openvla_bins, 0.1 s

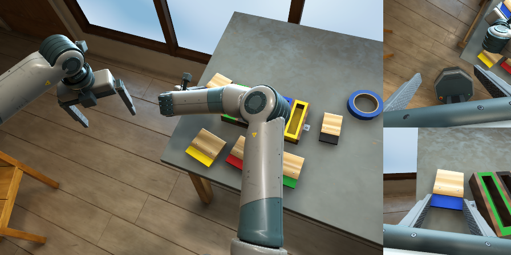R 71 -128 1204, 54 -20 82, 77 50 -38, 74. L -234 -32 876, 14 45 88, 97 -25 -2, 128. Camera 1837, -14 -45 -88

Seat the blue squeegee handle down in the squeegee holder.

128 125 123 128 128 128 111 128 128 128 128 128 128 255
